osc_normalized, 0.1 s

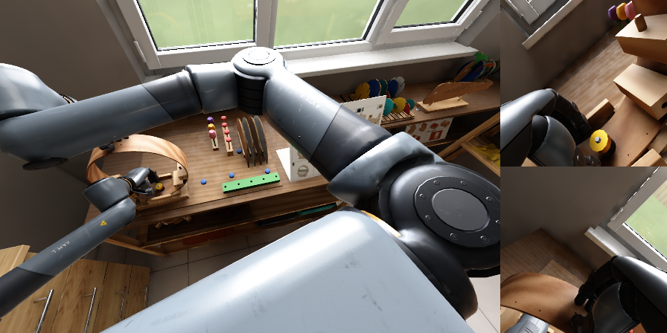R 540 177 329, 1 1 -100, 98 -19 0, 12, tips 18 34 122, 25 62 124, 6 63 124, -14 65 121. L 554 188 70, 8 -2 -100, -97 25 -8, 29, tips 17 -23 124, 26 -69 125, 6 -69 125, -13 -40 67. Base. Head -25 56. Camera 112 -30 657, 51 -24 -83, -42 -91 0

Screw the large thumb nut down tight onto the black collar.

[0.000, 0.000, 0.000, 0.000, 0.000, 0.000, 0.62, 0.000, 0.000, 0.000, 0.000, 0.000, 0.000, 0.000, 0.000, 0.000, 0.000, 0.000, 0.000, -0.040, -0.057, 0.000, 0.000, 0.000, 0.000, 0.42, 0.000, 0.000, 0.000, 0.000, 0.000, 0.000, 0.000, 0.000, 0.000, 0.000, 0.000, 0.000, 0.000, 0.000, 0.000, 0.000, 0.000]
